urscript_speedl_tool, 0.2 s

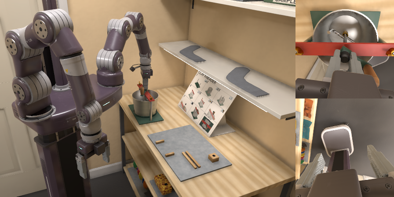R -182 622 689, 0 100 0, -63 0 -78, 94. L -9 678 1505, 0 100 0, 16 0 -99, 21. Base. Camera 882, 0 45 89, 100 -1 0

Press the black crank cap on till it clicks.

speedl(in_tool([0.000, 0.000, 0.000, 0.00, 0.00, 0.00]), a=5) # right
rq_move(0) # right
speedl(in_tool([-0.001, -0.002, -0.005, 0.00, 0.00, 0.00]), a=5) # left
rq_move(255) # left
set_base([0.000, 0.000, 0.00])
